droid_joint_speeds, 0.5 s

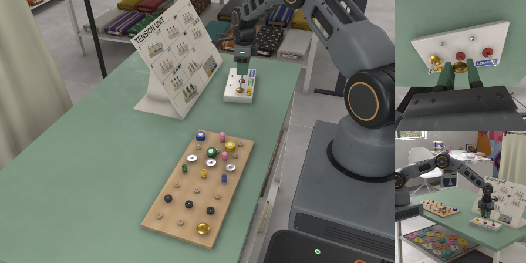R joints 45 59 68 0 53 -57, 470 -404 80, 0 1 -100, 21 -98 -1, 28. Torso joints 496. Base. Camera 153 664 701, 33 -70 -63, -92 -40 -4

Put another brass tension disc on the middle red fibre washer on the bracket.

[0.00, 0.14, -0.04, 0.00, -0.09, 0.00, 0.76, 0.000, 0.000, 0.000, 0.000]
